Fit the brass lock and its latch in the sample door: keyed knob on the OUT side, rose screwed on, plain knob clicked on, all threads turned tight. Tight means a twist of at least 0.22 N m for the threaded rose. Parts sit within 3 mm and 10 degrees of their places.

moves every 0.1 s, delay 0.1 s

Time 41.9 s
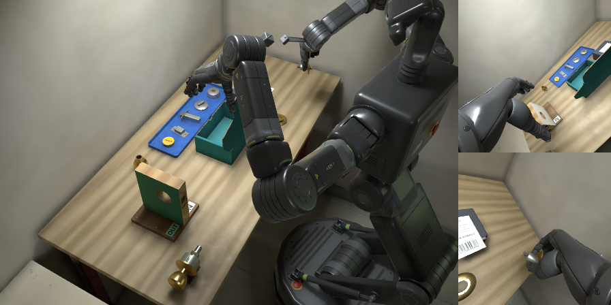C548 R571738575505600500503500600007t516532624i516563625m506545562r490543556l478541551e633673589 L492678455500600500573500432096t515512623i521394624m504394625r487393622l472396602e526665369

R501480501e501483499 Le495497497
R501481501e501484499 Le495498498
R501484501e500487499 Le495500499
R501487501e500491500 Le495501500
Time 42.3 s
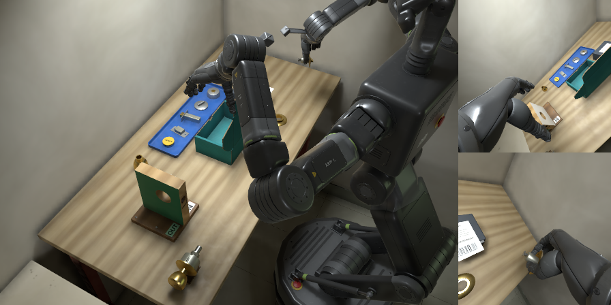C548 R571730575505600500503500600007t516532624i516563625m506545562r490543556l478541551e634667589 L492678455500600500573500432096t515512623i521394624m504394625r487393622l472396602e524664369

R501489501 L501498501
R501491501e500495500 Le497501500
R501494500500500499500e499498500
L502497500
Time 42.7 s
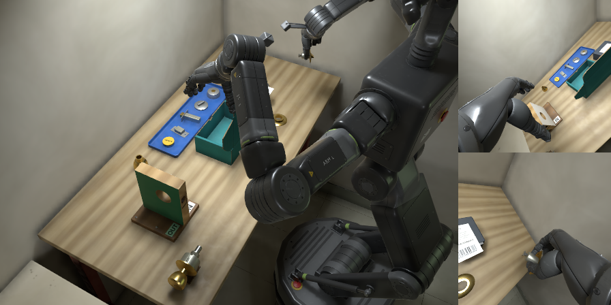C548 R571727575506600500503500600007t516532624i516563625m506545562r490543556l478541551e634665589 L492678455500600500573500432096t515512623i521394624m504394625r487393622l472396602e522664369

hold
hold
hold
B499501500
B496506500
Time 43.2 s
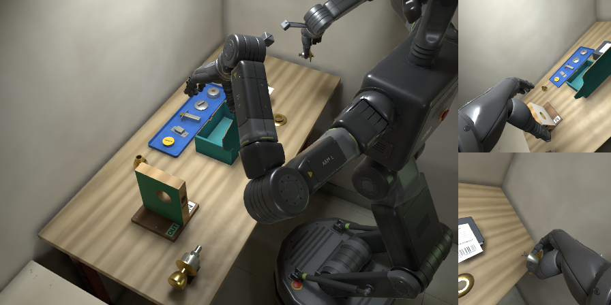C548 R571726574506600500503500600007t516532624i516563625m506545562r490543556l478541551e634665589 L492678455500600500574500432096t515512623i521394624m504394625r487393622l472396602e522664369

B491515499
B485525499
R500497495 B480533499
B475541499
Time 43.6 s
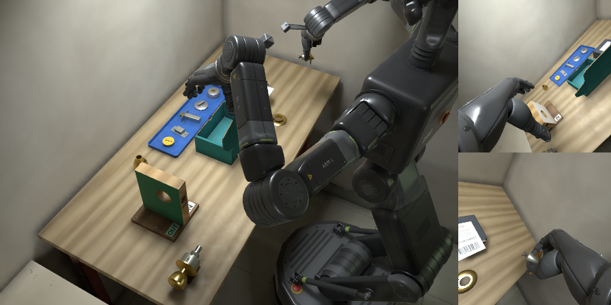C548 R570727568506600499503500600007t516532624i516563625m506545562r490543556l478541551e632665579 L491678448500600499573500432096t515512623i521394624m504394625r487393622l472396602e520665359

B471548499
B468553498
B465557498
B464558498
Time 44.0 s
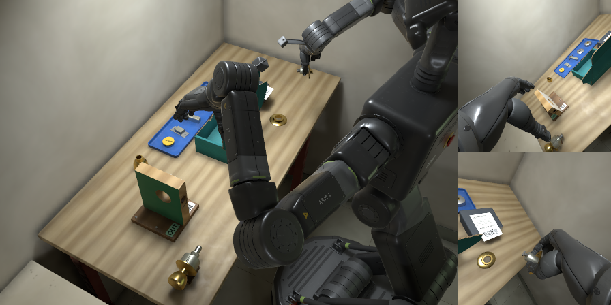C548 R565726544506600500504500600007t516532624i516563625m506545562r490543556l478541551e628665554 L485678424500600500573500432096t515512623i521394624m504394625r487393622l472396602e515664334

B463560498
B462562498
B463560498
B466556498
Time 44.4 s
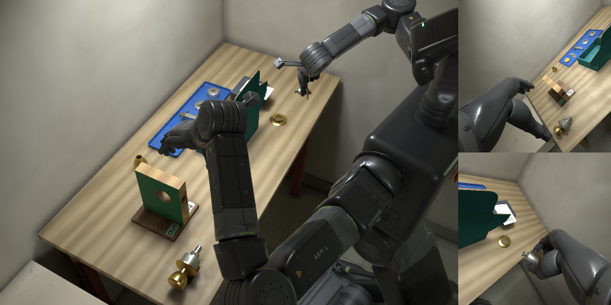C548 R560726515506600500504500600007t516532624i516563625m506545562r490543556l478541551e622665525 L479678396500600500573500431096t515512623i521394624m504394625r487393622l472396602e508664306

B469551498
B472546499
B476539499
B481531499
